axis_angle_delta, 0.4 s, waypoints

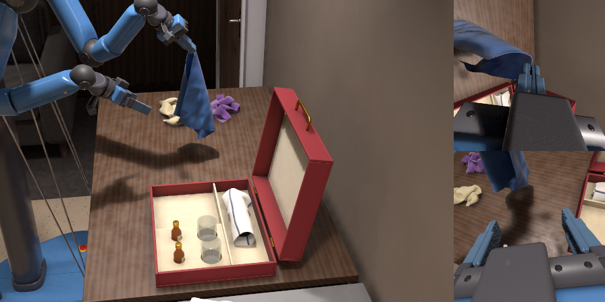R 379 -128 307, 71 35 -61, 44 -90 0, 94. L 563 13 435, 64 18 -74, 76 -22 61, 2. Base. Camera 431 -1816 1172, 12 84 -53, 99 -13 1

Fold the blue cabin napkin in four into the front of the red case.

right position: 0.0 0.0 0.0; gripper: 9.4
left position: 0.0 0.7 -0.3; rotation: 0.96 0.28 -0.05 12.0; gripper: 0.0
base: 0.0 0.0 0.0
